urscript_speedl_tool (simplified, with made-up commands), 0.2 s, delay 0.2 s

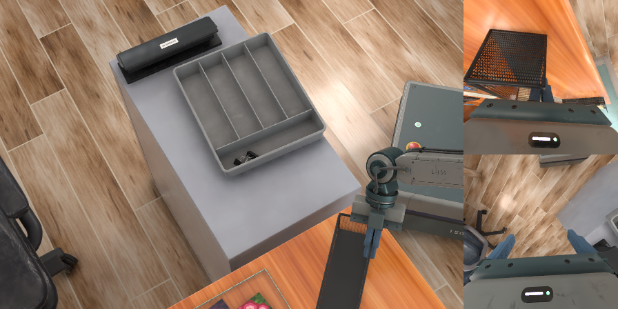R 80 1483 1630, 0 100 0, -27 0 -96, 110. L 172 1615 668, -17 77 -62, 96 0 -28, 3. Camera 1723, -7 86 50, 100 8 0

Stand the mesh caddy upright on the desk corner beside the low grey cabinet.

right: speedl(in_tool([0.000, 0.000, 0.000, 0.00, 0.00, 0.00]), a=5)
right: rq_move(0)
left: speedl(in_tool([0.000, 0.000, 0.000, 0.00, 0.00, 0.00]), a=5)
left: rq_move(181)
